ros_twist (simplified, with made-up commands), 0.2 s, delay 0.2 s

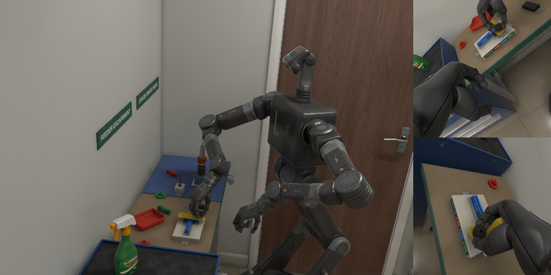R 425 14 69, 1 4 -100, 94 34 2, 20, tips 16 30 124, 24 66 125, 7 64 125, -10 43 56, -22 42 50. L 300 230 110, 0 0 -100, -87 50 0, 31, tips 15 -24 124, 24 -70 126, 7 -70 125, -10 -40 66, -22 -39 59. Base. Camera 899 1495 1059, -29 -88 -38, -96 29 5

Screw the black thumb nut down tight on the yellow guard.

right_twist: {linear: {x: -0.002, y: 0.003, z: 0.000}, angular: {x: -0.02, y: 0.03, z: -0.60}}
right_gripper: {position: 0.007}
right_thumb: {thumb_x: -0.002, thumb_y: -0.041, thumb_z: 0.012}
right_index: {index_x: 0.005, index_y: 0.028, index_z: 0.008}
right_middle: {middle_x: 0.000, middle_y: 0.023, middle_z: 0.008}
right_ring: {ring_x: 0.000, ring_y: 0.000, ring_z: 0.000}
right_little: {little_x: 0.000, little_y: 0.000, little_z: 0.000}
left_twist: {linear: {x: 0.000, y: 0.002, z: -0.001}, angular: {x: 0.00, y: 0.00, z: 0.00}}
left_gripper: {position: 0.031}
left_thumb: {thumb_x: 0.000, thumb_y: 0.000, thumb_z: 0.000}
left_index: {index_x: 0.000, index_y: 0.000, index_z: 0.000}
left_middle: {middle_x: 0.000, middle_y: 0.000, middle_z: 0.000}
left_ring: {ring_x: 0.000, ring_y: 0.000, ring_z: 0.000}
left_little: {little_x: 0.000, little_y: 0.000, little_z: 0.000}
cmd_vel: {linear: {x: 0.000, y: 0.000}, angular: {z: 0.00}}
